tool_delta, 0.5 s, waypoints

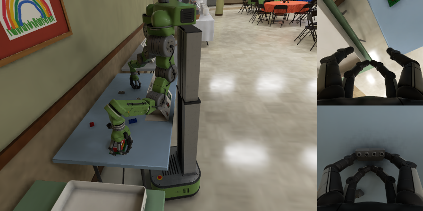R -296 902 1775, 0 100 0, 83 0 -55, 58, tips 18 -36 147, 18 38 147, -18 6 147, -18 -5 147. L -218 704 687, 0 100 0, 63 0 78, 76, tips 18 46 147, 18 -46 146, -18 -8 147, -18 8 147. Base. Camera 1680, -3 54 84, 100 6 0

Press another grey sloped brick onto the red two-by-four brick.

R482506479500499493484t500527492i500462488m500465477r500534476 L500500500t500500500i500500501m500500500r500500500 B500500500
